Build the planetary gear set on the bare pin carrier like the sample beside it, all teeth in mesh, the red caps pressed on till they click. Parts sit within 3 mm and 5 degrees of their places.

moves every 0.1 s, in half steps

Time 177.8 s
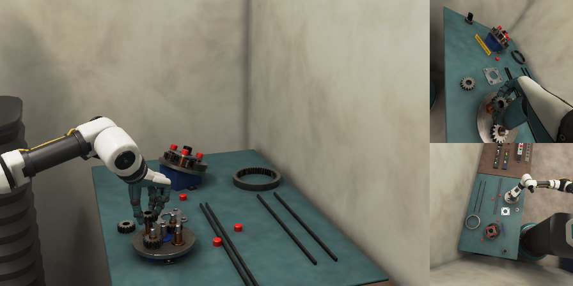C519 R459641528501600502547498588036t515521624i524571625m506573625r490542556l478542551e374597480

R499510502
R499508502
R499508502
hold
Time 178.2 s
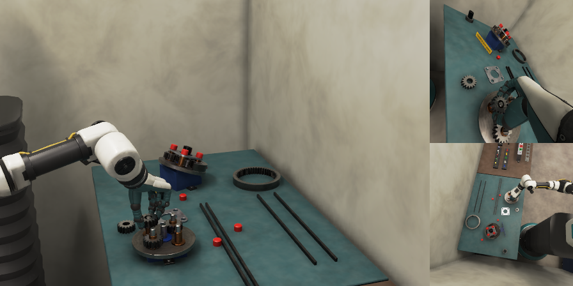C519 R459644528501600502547498588036t515521624i524571625m506573625r490542556l478542551e373598481

hold
hold
R499510502
R499522502
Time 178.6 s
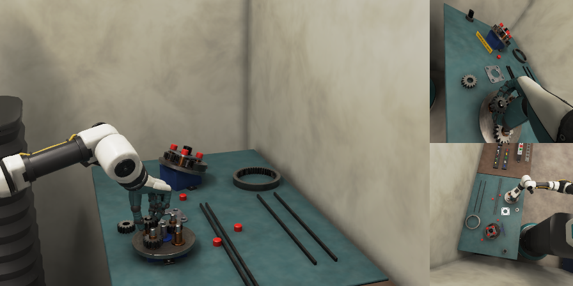C519 R459645528501600502547498588036t515521624i524571625m506573625r490542556l478542551e373599482

R499526502
R499520502
R499512502
hold
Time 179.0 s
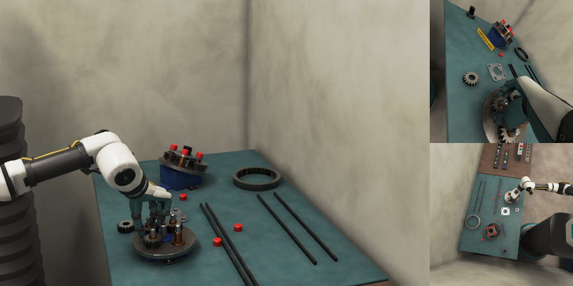C519 R459649528501600502547498588036t515521624i524571625m506573625r490542556l478542551e372601484

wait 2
Rt500508498i499497499m500497499
Rt500499500i500499500m500499500
Rt500498500i500502500m500502500
Rt500497500i500504500m500503500
Ri500503500m500503500
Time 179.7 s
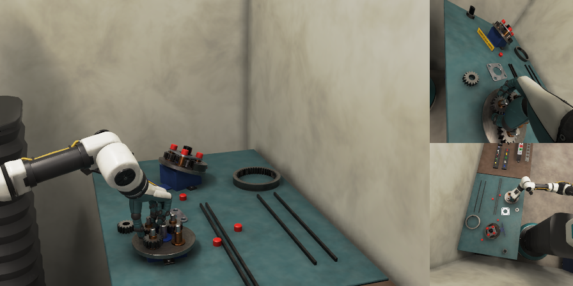C519 R459649528501600502547498588042t515519624i524575625m506575625r490542556l478542551e372601484

Rt500498500
Ri500501500r500500503l500499501
Rr500499504l501498505
R499488502r501497504l500499504
R499468502r500499505l500499503
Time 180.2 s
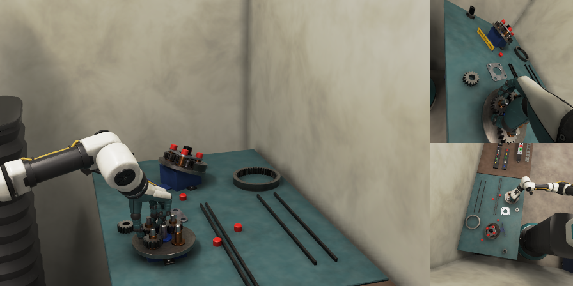C519 R459649528501600502547498588044t515517624i524576625m506577625r490541560l478540555e372601484

R498446504r500499505l500500502
R497428507i500501500r500501503
R480436524r500500502l501500502
R457466551r500500502
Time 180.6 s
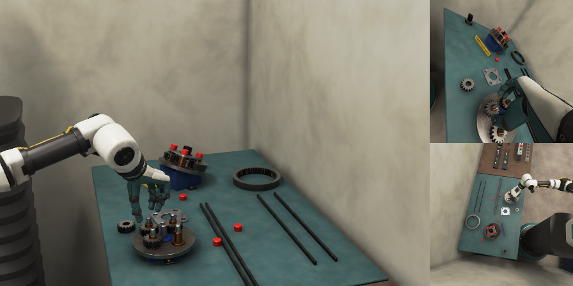C519 R458638529501600502547498588045t515517624i524577625m506577625r490540564l478540557e374596478

R439504571l500500502
R437528574l500500502
R446538565
R456542552
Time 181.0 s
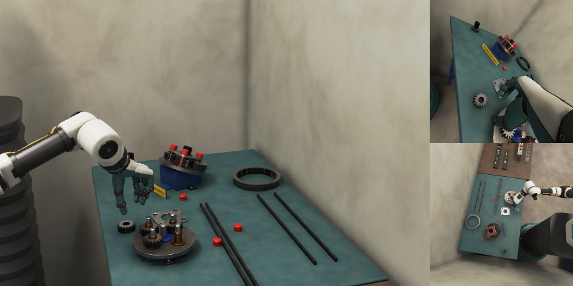C519 R447641542501600502547498588045t515517624i524577625m506577625r490540566l478540559e364607490

R469540539
R479538526500500500500
R489528515
hold
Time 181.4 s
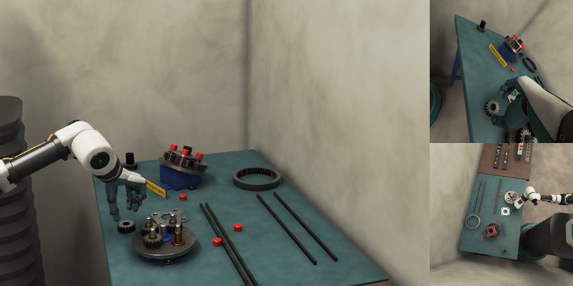C519 R442649548501600502547497588045t515517624i524577625m506577625r490540566l478540559e358613500

hold
R501498503
hold
R501500503t500497500i500502500m500503500
R502514501
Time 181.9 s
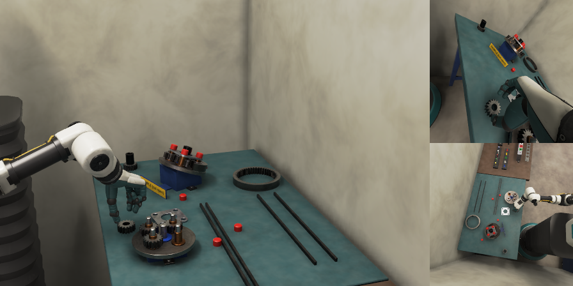C519 R442649548501600502547497588047t515516624i524578625m506578625r490540566l478540559e357613501

R502528501500502500500
R502534501
R499530502
R499524502
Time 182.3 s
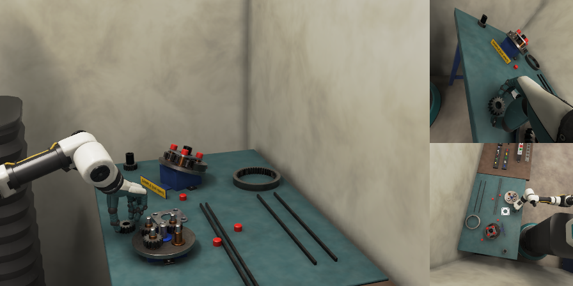C519 R442656548501600502548497588050t515514624i524579625m506580625r490540566l478540559e356614503

R499518502
hold
hold
hold
Rt500506500i500495500m500495500
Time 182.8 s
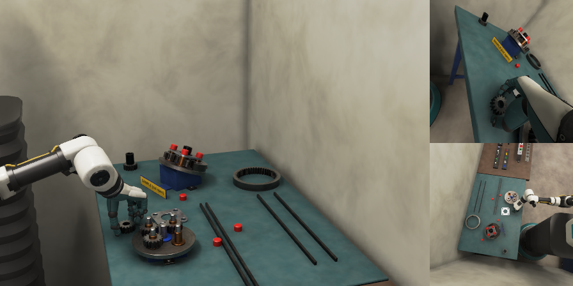C519 R442658548501600502548497588050t515514624i524579625m506579625r490540566l478540559e356614504

hold
Rm500495500
Rt500504500i500496500m500495500
Rt500499500i500496500m500495500
Rm501500500
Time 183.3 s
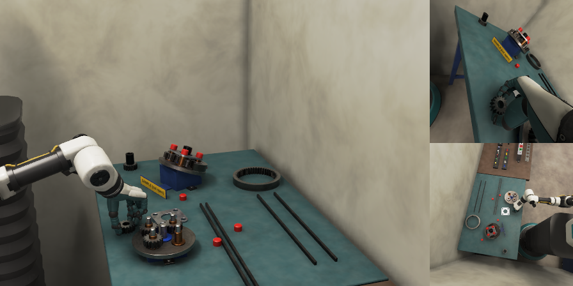C519 R442658548501600502548497588039t515518624i524572625m506572626r490540566l478540559e356614504

Rt500506499i499499500m500498499r500500499
Rt501514498i499498500m500496499r500500497l501500498
R500496500t501514498m500495499
R499484502t501511498i499496499r500500497l501500497
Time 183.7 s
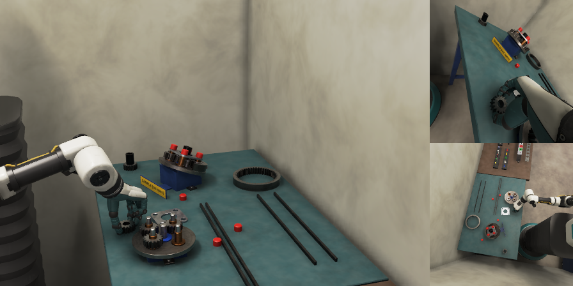C519 R442657547501600502548497588037t515521624i524573626m506573626r490540564l479540558e356614504

R502468501t500511498i499493499m500493498r500500497
R507448499r500500497l501500498
R515432491r500500497l500500498
R531422477t501512498m500493498r500500497l500500498
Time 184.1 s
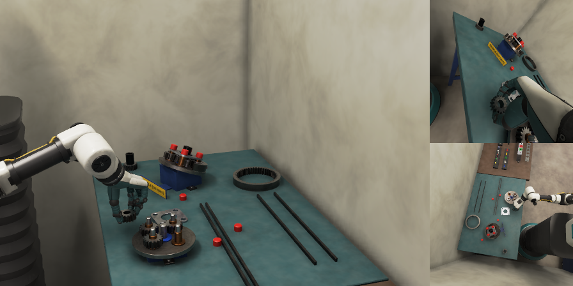C519 R444648546502600502548497588036t515521624i524572626m506572625r490540560l479540555e358612500

R546422462t501514497i499493498m500492497l500500498
R562430447t501516496i499492498m500491497r500501497l500501498
R573440441500502500500t501517496i499492498l500501498
R580450436l500501498
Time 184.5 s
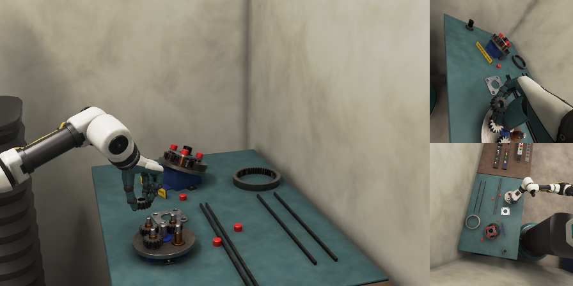C519 R456635536501600502548497587035t515522624i524572625m506572625r490541557l478541552e371602485

R580460436500502500500r500501499
R578470437500502500500
R572480441
R558498450r499502499l500501499
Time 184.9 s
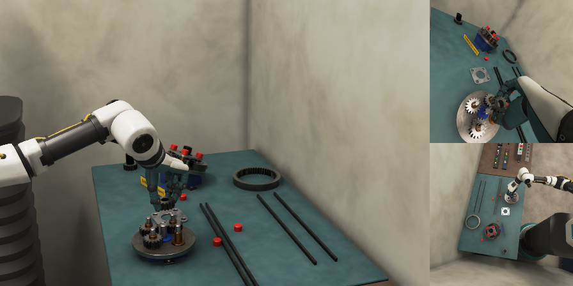C519 R471631523501600503549497587035t515522624i524572625m506572625r490541557l478541551e383593480

R547514460
R531526475
R517528488
R503520497
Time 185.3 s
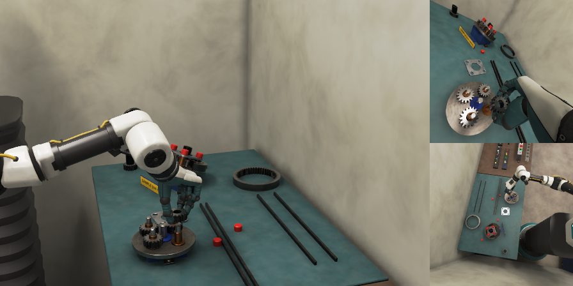C519 R477636518501600502549497587035t515522624i524572625m506572625r490543556l478542551e388594484

hold
hold
hold
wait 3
R500494500
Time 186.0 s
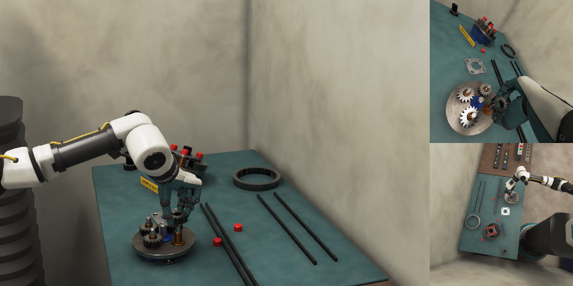C519 R477637518501600502549497587035t515522624i524572625m506572625r490543556l478542551e388594484

hold
hold
hold
R497502503
R497508503
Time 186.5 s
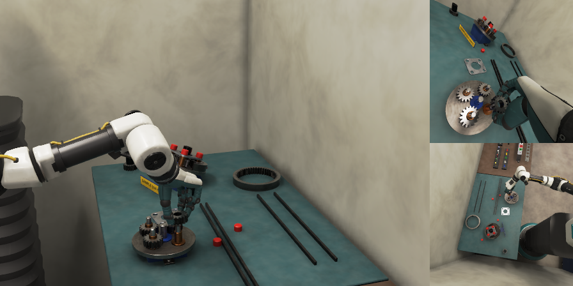C519 R477637518501600502549497587035t515522624i524572625m506572625r490543556l478542551e388594484

R497520503500498500500
R497528503
R498524504
R499516502
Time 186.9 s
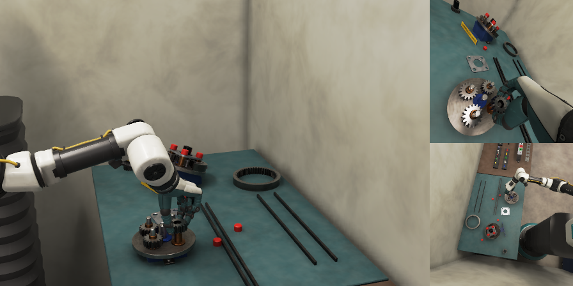C519 R476642518501600502549497587035t515522624i524572625m506572625r490543556l478542551e387596487

R499508502
R497506501
R497504501
hold
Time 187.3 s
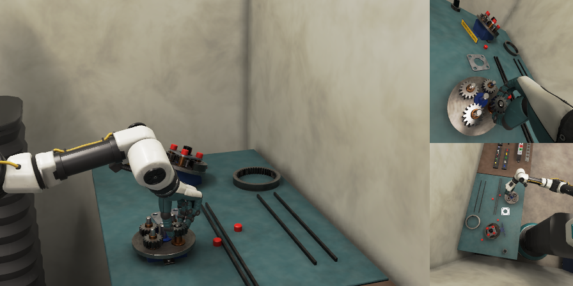C519 R476644518501600502549497587035t515522624i524572625m506572625r490543556l478542551e387597487

hold
hold
R498508504
R498520504
R498524504
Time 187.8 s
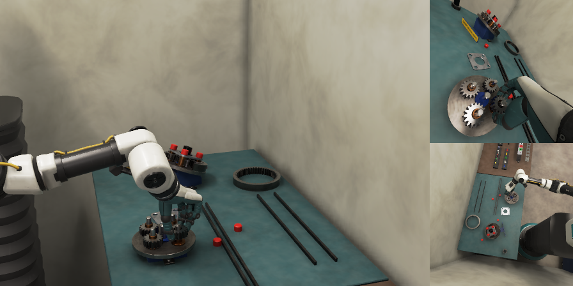C519 R476647519501600502549497587035t515522624i524572625m506572625r490543556l478542551e387598489

R497520501
R497510501
R497504501
hold
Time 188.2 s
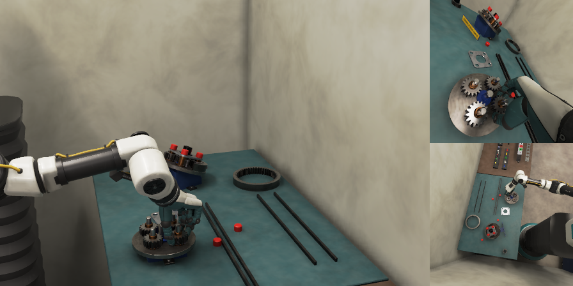C519 R476649518501600502549497587035t515522624i524572625m506572625r490543556l478542551e387599490

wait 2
Rt501508498i499496499m500496499
Rt501500500i500499500m500499500
Rt500498500i500502500m500502500
Rt500497500i500504500m500504500
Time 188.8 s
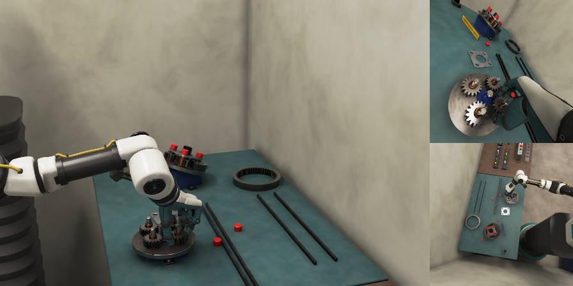C519 R476649518501600502549497587038t515520624i525573625m506573625r490543556l478542551e387599490

hold
hold
Rt500499500m500501500r500499504l500499503
hold
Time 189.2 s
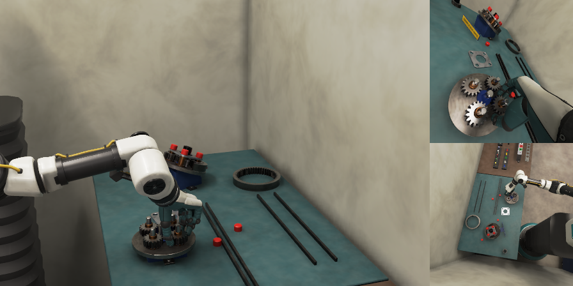C519 R476649518501600502549497587043t515518624i524576625m506576625r490542558l478541552e387599490

R499488502i499501500r500498507l501498506
R499474502l500499503
R499456502r500501503l500500503
R497444501r500500502l500500502
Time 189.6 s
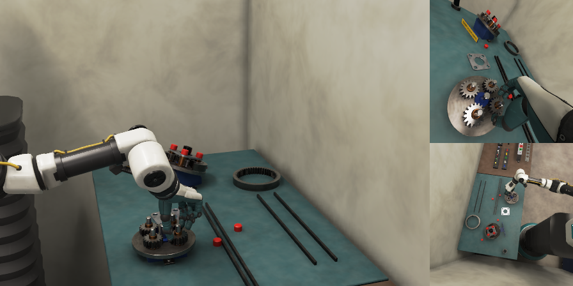C519 R477644518501600502549497587044t515517624i523577625m506576625r490542563l478540557e387598488

R497442501r500500502
R497446501r500499503
R499460502r500499501l501500501
R499476502r500499501
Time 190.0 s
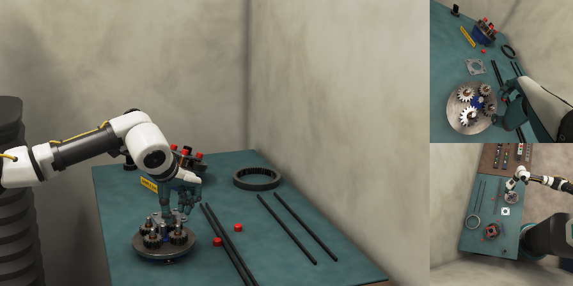C519 R476635518501600502549497587044t515517624i523577625m506576625r490540566l478540558e388594484

hold
Rl500499501
hold
R500496500500502500500t500506500i500495500m500494500
R499494488500506500500t500512500i500489500m500488500
R498494475498510499500i500489500
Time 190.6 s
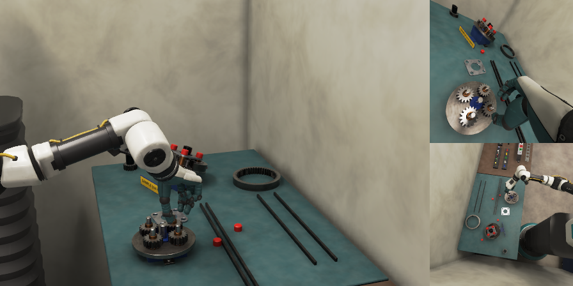C519 R476635518501600502550497587034t515523624i524572625m506571625r490540566l478539559e388593483

R497492468497516501500t500504500i500498500m500498500
R497492468497520501500t502519494i499491497m500491496r500501498l501500498
R496492470497522501500t500503499i500498499m500497499r500501500l501500500
R496494470497522501500t502519493i499489497m500489496r500500498l501500499
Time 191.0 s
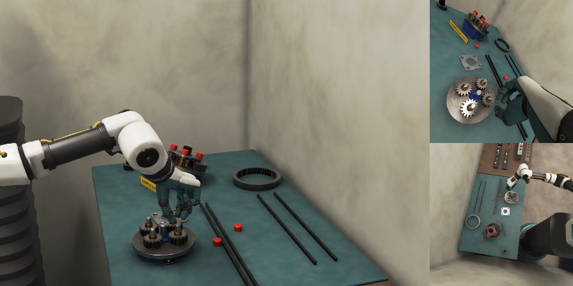C519 R476634511501600501560499580009t516538621i523562623m506561623r490540565l479539558e385590477

R496492470497520501500t499492503i501502502m500503502r500500501l500500501
R497492468497516501500t500506499i500498500m500497500r500500499l500501500
R498494479499510502500t499489504i501506502m500505503r500500501l500500501
R500496491t499493502i500502501m500503501
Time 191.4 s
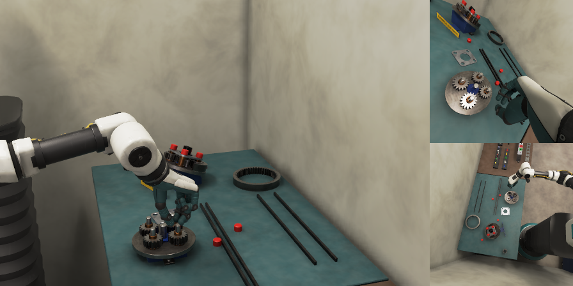C519 R476633505500600499568500573007t516538622i523561624m506560624r490540565l479539559e382585472

hold
R499496502
hold
Rt500499500 B500500502
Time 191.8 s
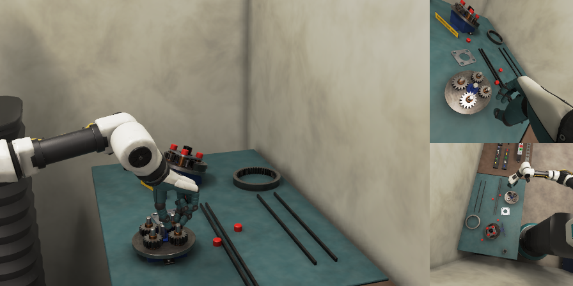C519 R476633505499600500569501573018t515530624i523564625m506563625r490540566l479539559e382585472

B501499509
B502499520
B503498531
B505498541
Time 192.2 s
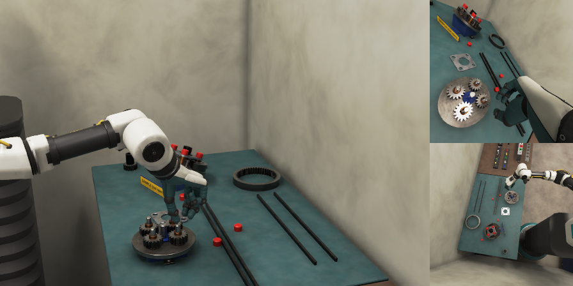C519 R481633514500600500564500577019t515530624i523563625m506563625r490540566l479539559e389585474

B506498549
B506497558
B507497565
B508496571
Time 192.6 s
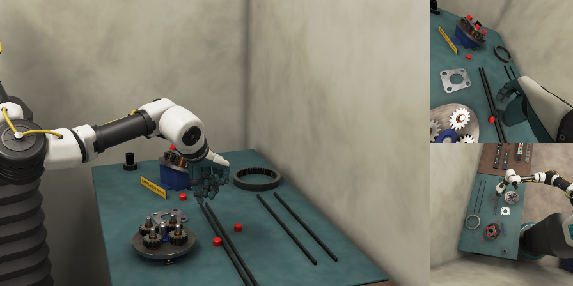C519 R493633540500600500549501587019t515530624i523563625m506563625r490540566l479539559e407585484

B509496576
B509496580
B509497582
B509496582
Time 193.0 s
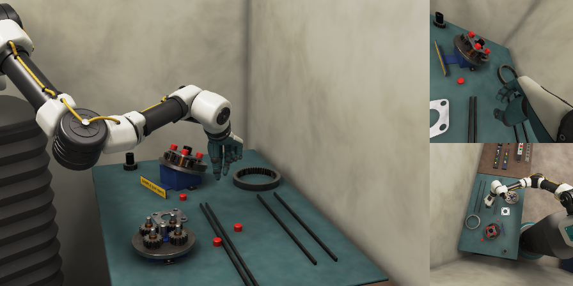C519 R501633577500600499527501596019t515530624i523564625m506563625r490540566l479539559e430585502

B509496582
B508496578
B508497574
B508497570
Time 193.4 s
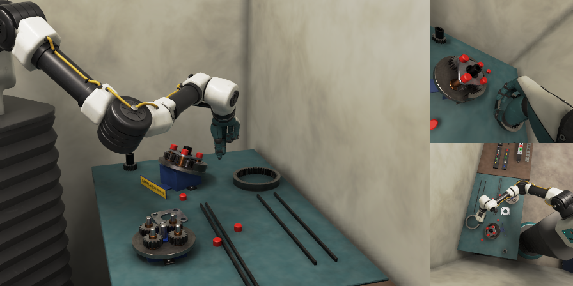C519 R500633614500600499505501600019t515530624i523564625m506563625r490540566l479539559e449585525

B507497564
B506497556
B505497547
B504498539
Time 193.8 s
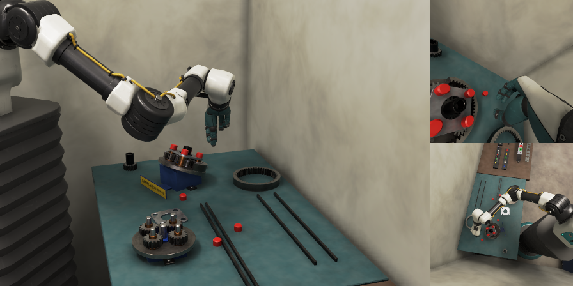C519 R495633639500600499489501599019t515530624i523564625m506563625r490540566l479539559e458585545

B503499528
B502499518
hold
hold
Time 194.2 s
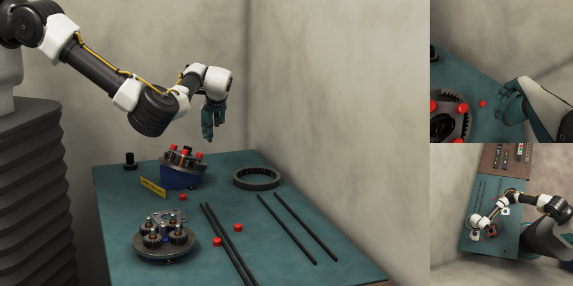C519 R492633646500600499484501599019t515530624i523564625m506563625r490540566l479539559e461585552

hold
R510500487500504500500 B500500501
R526506477498510499500
R540512466498520499500
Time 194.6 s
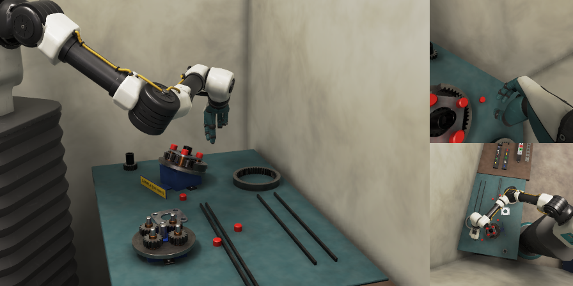C519 R495634643500600499488501599019t515530624i523564625m506563625r490540566l479539559e462583550

R544514463496526498500
R544514461496530500500
R542512462496534500500
R540512466496538500500
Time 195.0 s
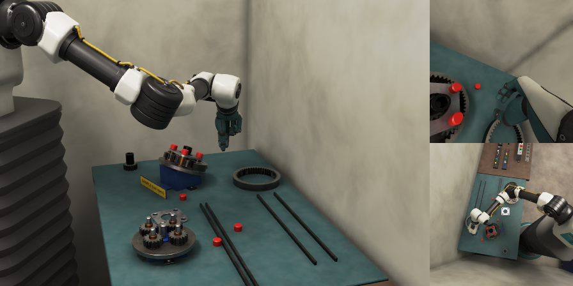C519 R504638635499600496509504599019t515530624i523564625m506563625r490540566l479539559e464578545

R537510468496538500500
R537510468496538500500
R537512467494538499500
R537514467496536500500
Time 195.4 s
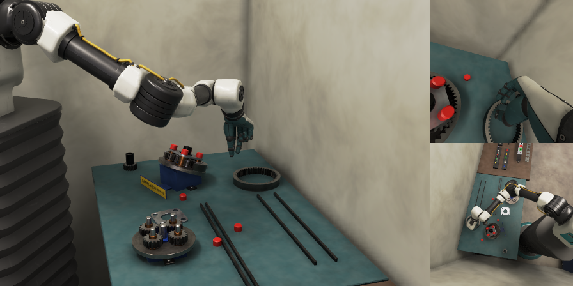C519 R512640629497600493534507594019t515530624i523564625m506563625r490540566l479539559e464576542

R537516467496532500500
R537520468496526500500
R536524470497522501500
R526526477497518501500
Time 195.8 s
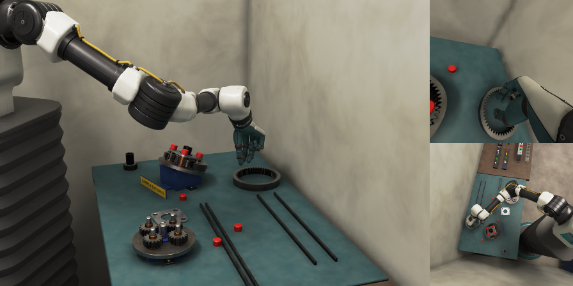C519 R519645623495600492550510586019t515530624i523564625m506563625r490540566l479539559e463577542

R518524484497512501500
R506516492498506499500
hold
R498498499
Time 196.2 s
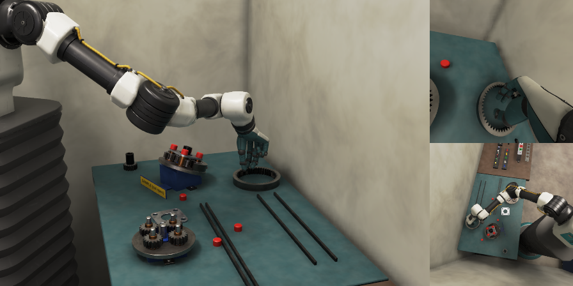C519 R521648621495599491553510584019t515530624i523564625m506563625r490540566l479539559e462580543

hold
hold
R498506499
R498518499500502500500
R497530501
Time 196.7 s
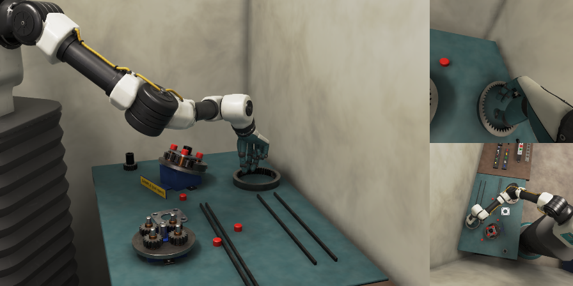C519 R521651621494599491554510584019t515530624i523564625m506563625r490540566l479539559e461582544

R497534501
R496530500500500500500
R494522499
R490510498
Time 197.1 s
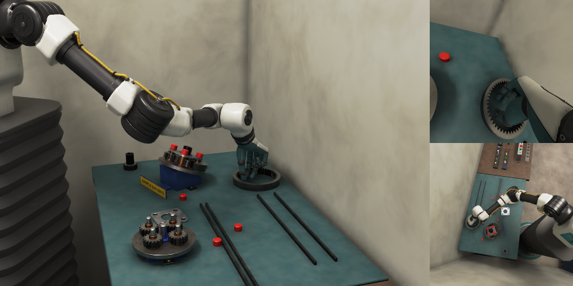C519 R520657621494599491554511584019t515530624i523564625m506563625r490540566l479539559e458587546

R487504494
R482500492
R477498492
R474496490
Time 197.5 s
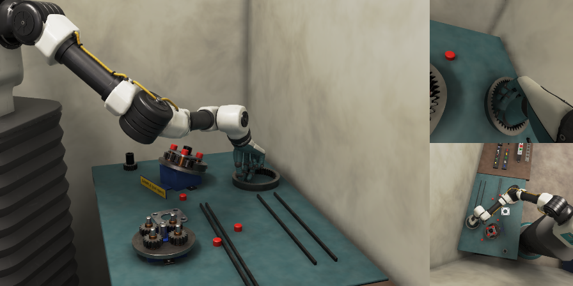C519 R518657620495599491554510584016t513532623i523564625m506563625r490540566l479539559e458586544

R469496490
R472498489t502496501
R473498492
R481498493t503495502
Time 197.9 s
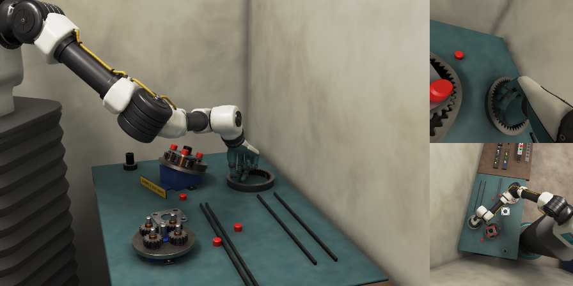C519 R513657618495599491554510584016t514532623i523564625m506563625r490540566l479539559e458584539

R486498496t503494502
hold
Rt503495501
hold
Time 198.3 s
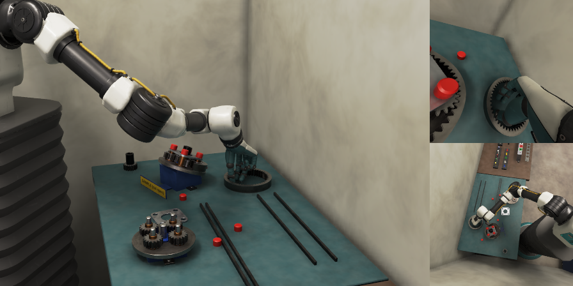C519 R512657618494599491554510584019t515529625i523564625m506563625r490540566l479539559e458583538

hold
R498478499
R499460502
R509442513500498500500t501498500
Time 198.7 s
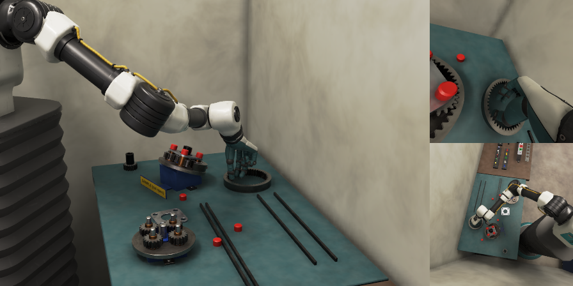C519 R513653618494599491554510584022t517527625i523564625m506563625r490540566l479539559e460580537

R521440525500496500500t499502499
R542452543500492500500t498503499
R556472555500488500500
R558494560500488500500
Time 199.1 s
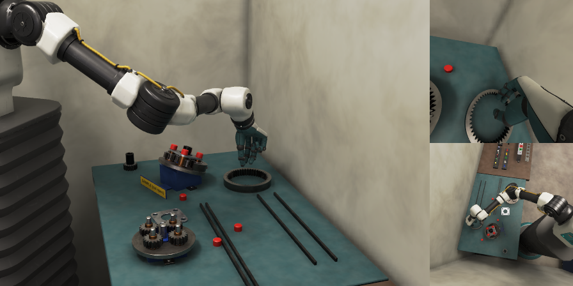C519 R521645626495599491549510587019t515529624i523563625m506563625r490540566l479539559e462581545

R550504554500490500500
R534514540500492500500
R521518525
R509516513
